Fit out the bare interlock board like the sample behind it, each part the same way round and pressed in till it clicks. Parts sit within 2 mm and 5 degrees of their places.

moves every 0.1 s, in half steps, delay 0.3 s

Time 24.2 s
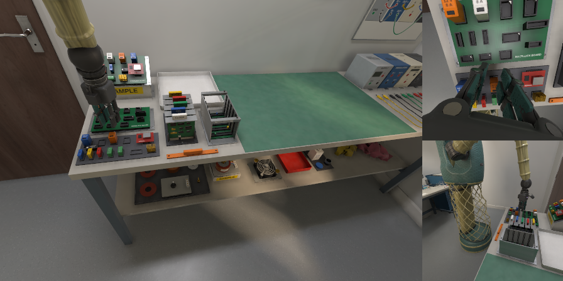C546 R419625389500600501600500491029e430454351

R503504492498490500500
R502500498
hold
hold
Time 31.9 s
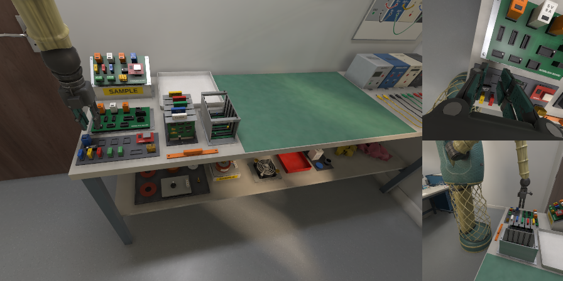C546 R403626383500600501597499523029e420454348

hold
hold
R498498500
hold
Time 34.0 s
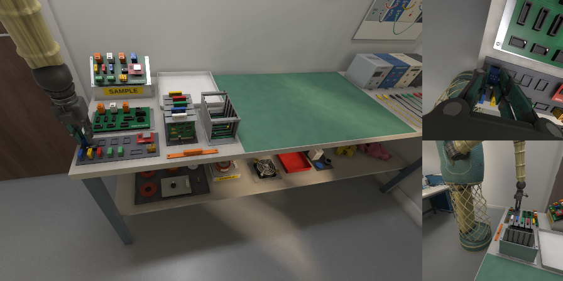C546 R399634376500600501597500523021e414460348

R503472506
R517458526
R534454549
R546454571e574476510
R554460582e580484513
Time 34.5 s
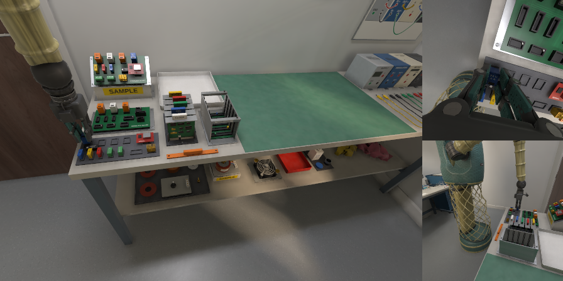C546 R400631377500600501597500523021e415457348

R558468586e578496515
R558472588e572506516
R556480588e566516517
R559486592e563524519
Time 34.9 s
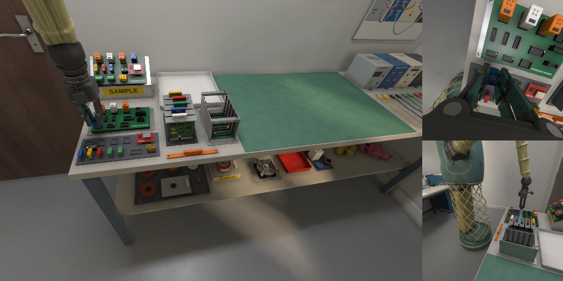C546 R409621390500600500597500523021e429452349

R559498592e559536522
R556510586500500500500
R546528569
R534538552
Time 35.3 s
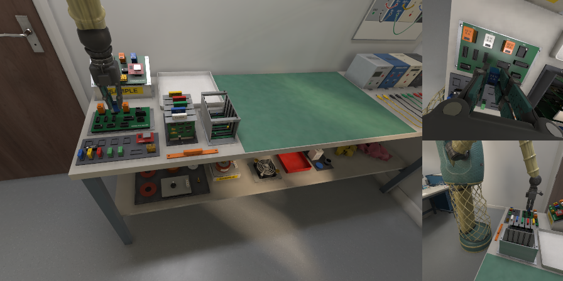C546 R421617409500600500597500523021e444455353

R519538530
R505528511
R500516500
R498504498
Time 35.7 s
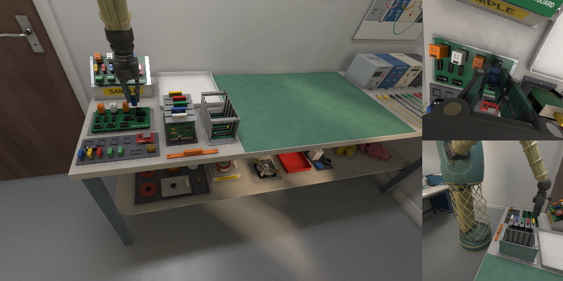C546 R432622425500600499597500523021e453467358

hold
hold
hold
R498502498
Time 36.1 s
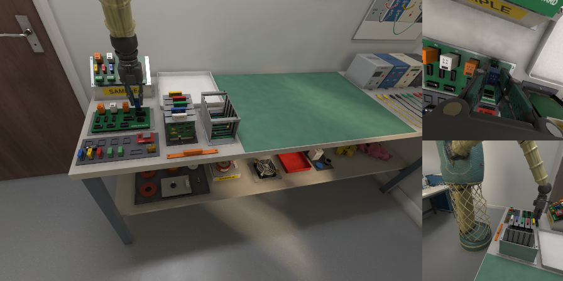C546 R433626427500600500597500523021e453471359

R498506496
R498510498
R500512500
R500518500
R500524498
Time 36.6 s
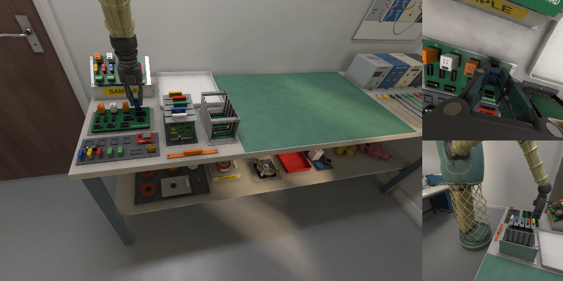C546 R432626426500600500597500523021e453471359

R498536498
R500552500
R500554500
R500550500
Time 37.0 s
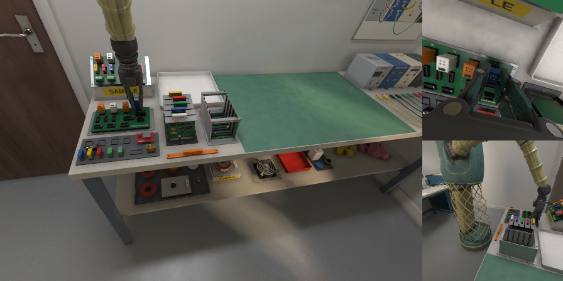C546 R432628426500600500597500523021e453473360

R500536500
R500518498
R498506498
R498496498
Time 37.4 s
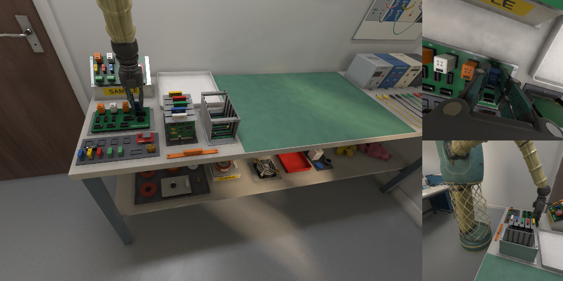C546 R433630426500600500597500523021e453475360

R498494500
hold
hold
R498492500500498500510
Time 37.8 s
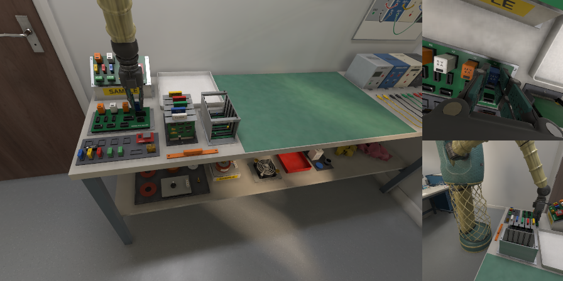C546 R433630426500600500597500523021e453474360

R498492500500498500508
hold
hold
hold
